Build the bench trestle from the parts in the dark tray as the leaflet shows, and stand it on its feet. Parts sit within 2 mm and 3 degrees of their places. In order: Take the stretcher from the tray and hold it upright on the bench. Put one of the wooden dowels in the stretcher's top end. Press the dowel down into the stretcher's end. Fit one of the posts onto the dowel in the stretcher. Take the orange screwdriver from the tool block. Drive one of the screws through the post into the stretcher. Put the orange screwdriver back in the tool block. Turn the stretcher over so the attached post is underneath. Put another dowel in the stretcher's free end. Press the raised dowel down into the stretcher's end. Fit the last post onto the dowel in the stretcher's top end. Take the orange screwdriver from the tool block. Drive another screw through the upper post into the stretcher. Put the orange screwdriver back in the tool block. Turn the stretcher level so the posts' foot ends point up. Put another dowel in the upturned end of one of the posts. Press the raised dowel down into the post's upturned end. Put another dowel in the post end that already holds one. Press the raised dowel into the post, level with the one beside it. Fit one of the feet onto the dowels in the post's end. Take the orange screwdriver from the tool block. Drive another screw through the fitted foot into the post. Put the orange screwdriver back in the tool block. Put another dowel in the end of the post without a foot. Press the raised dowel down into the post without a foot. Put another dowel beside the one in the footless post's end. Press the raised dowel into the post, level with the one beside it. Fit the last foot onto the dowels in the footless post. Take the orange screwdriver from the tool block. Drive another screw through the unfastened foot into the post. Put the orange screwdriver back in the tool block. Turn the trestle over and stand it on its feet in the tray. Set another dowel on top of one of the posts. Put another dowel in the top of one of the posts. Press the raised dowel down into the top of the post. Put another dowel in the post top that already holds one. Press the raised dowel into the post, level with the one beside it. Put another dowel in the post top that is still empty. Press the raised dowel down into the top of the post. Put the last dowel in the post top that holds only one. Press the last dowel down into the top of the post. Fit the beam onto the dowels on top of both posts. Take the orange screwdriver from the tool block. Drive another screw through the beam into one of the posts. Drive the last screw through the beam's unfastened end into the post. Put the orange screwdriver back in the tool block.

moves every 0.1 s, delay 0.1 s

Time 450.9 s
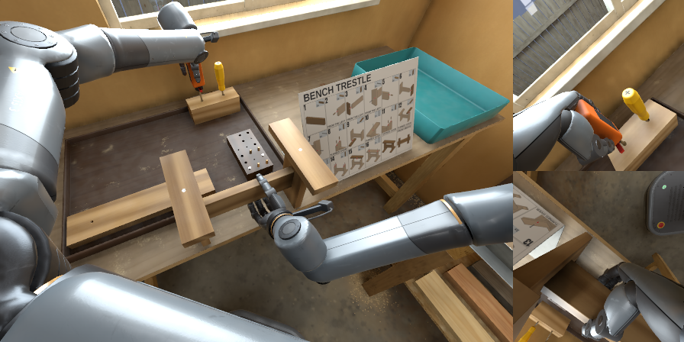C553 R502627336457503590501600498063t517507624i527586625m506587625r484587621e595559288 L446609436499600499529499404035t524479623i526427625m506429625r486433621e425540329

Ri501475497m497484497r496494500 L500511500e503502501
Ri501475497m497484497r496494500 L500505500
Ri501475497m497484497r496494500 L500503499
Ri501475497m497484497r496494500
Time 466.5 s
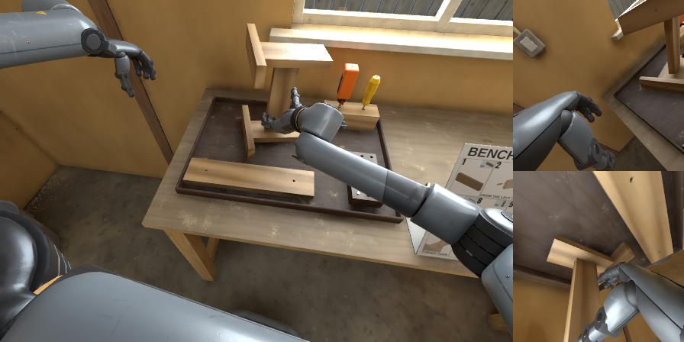C553 R518610399487502599447584491092t517492623i529601625m506601624r483601621e588581283 L419591397500600500470500405067t517495623i527411624m506412625r484412621e386524290

R500504499496499533500
R499505500497499534500
R500505500497500534500
R500505500497500532500
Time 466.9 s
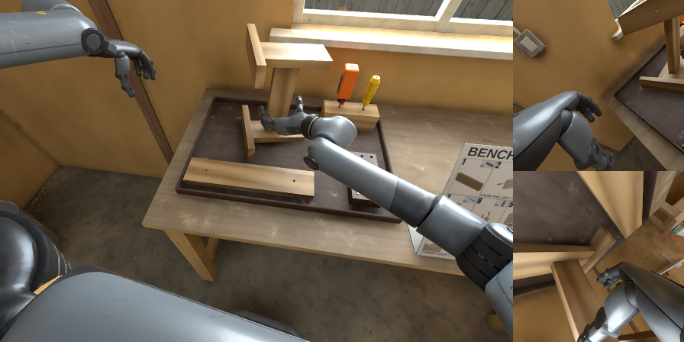C553 R518613398486501599410541487092t517492623i529601625m506601624r483601621e590585279 L419591397500600500470500405067t517495623i527411624m506412625r484412621e386524290

R500503500497500530500
R500502500498500525500
R501502500498500518500
R500501500499500512500
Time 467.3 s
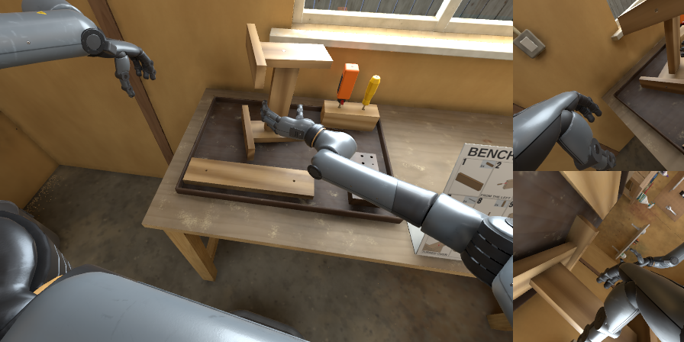C553 R518614398487500599401500487092t517492623i529601625m506601624r483601621e591582280 L419591397500600500470500405067t517495623i527411624m506412625r484412621e386524290

R499500500500500506500
R499501499500500503500
hold
hold
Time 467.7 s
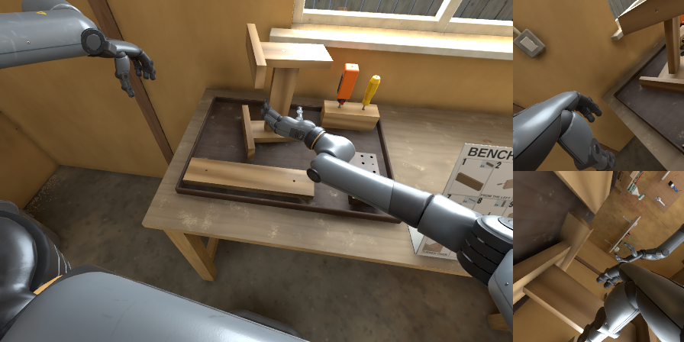C553 R518615398487499599401491487092t517492623i529601625m506601624r483601621e590583281 L419591397500600500470500405067t517495623i527411624m506412625r484412621e386524290

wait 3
R500500500
hold
hold
R500500505
R499500510499500499500
R498500514
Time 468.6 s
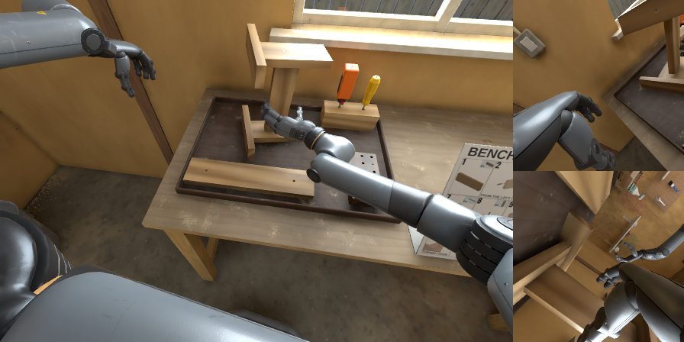C553 R518615399487499599401491487092t517492623i529601625m506601624r483601621e589583282 L419591397500600500470500405067t517495623i527411624m506412625r484412621e386524290

R497500516
R498500516
R498500515
R499500513
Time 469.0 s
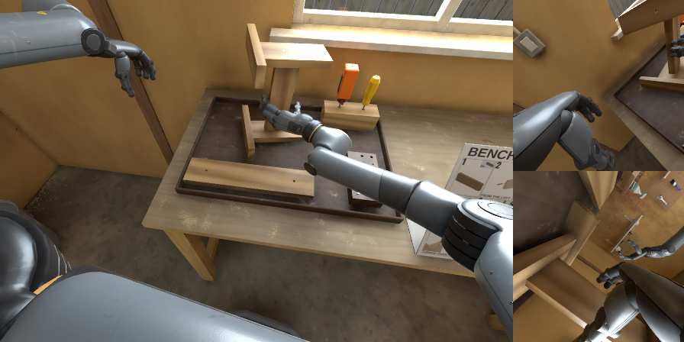C553 R517615406486500599401492487092t517492623i529601625m506601624r483601621e583580287 L419591397500600500470500405067t517495623i527411624m506412625r484412621e386524290

R499499509
hold
R500500501
hold
